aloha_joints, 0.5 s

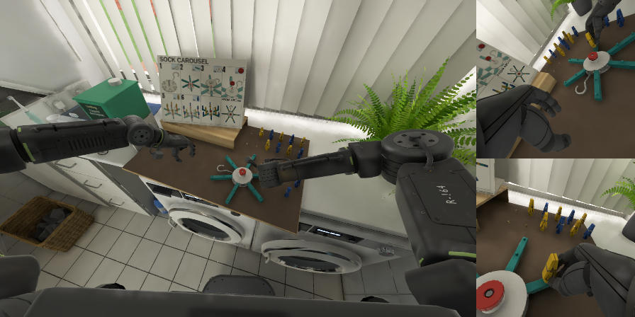R joints 86 29 -117 112 35 -78 151, 511 -80 47, 21 31 -93, 74 -68 -6, 0, tips 13 40 102, 22 54 107, 5 39 102, -8 36 47, -18 35 43. L joints 103 60 -121 105 93 -33 -3, 524 221 124, 0 0 -100, -71 70 0, 36, tips 12 -15 104, 20 -63 105, 6 -64 105, -8 -34 55, -18 -33 50. Torso joints 807. Base. Head 2 49. Camera 131 4 584, 65 2 -76, 4 -100 0
[1.801, 1.049, -2.107, 1.841, 1.624, -0.572, -0.044, 0.44, 0.012, -0.015, 0.104, 0.020, -0.063, 0.105, 0.006, -0.064, 0.105, -0.008, -0.034, 0.055, -0.018, -0.033, 0.050, 1.498, 0.507, -2.039, 1.948, 0.619, -1.353, 2.627, 0.00, 0.013, 0.040, 0.102, 0.022, 0.054, 0.107, 0.005, 0.039, 0.102, -0.008, 0.036, 0.047, -0.018, 0.035, 0.043, 0.807, 0.000, 0.000, 0.000, 0.039, 0.860]

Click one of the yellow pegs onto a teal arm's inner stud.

[1.798, 1.045, -2.105, 1.834, 1.630, -0.572, -0.049, 0.44, 0.013, -0.015, 0.104, 0.020, -0.063, 0.105, 0.006, -0.063, 0.105, -0.008, -0.034, 0.055, -0.017, -0.033, 0.049, 1.458, 0.519, -2.049, 1.941, 0.538, -1.324, 2.672, 0.00, 0.013, 0.052, 0.096, 0.018, 0.038, 0.102, 0.005, 0.037, 0.101, -0.008, 0.036, 0.047, -0.018, 0.035, 0.043, 0.807, 0.000, 0.000, 0.000, 0.039, 0.860]
